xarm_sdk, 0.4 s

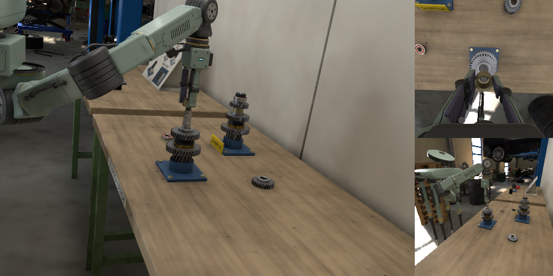R 689 -51 228, 0 0 -100, 18 -98 0, 34. Base. Camera 458 -1205 496, 24 92 -30, 97 -21 14
arm.set_servo_cartesian([689.0, -50.8, 228.0, -179.9, -0.2, 10.6])
arm.set_gripper_position(243)
base.move(0.0, 0.0, 0.0)

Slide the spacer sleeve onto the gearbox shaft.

arm.set_servo_cartesian([689.5, -50.3, 179.2, -179.7, -0.2, 10.6])
arm.set_gripper_position(157)
base.move(-0.1, 0.0, 0.0)
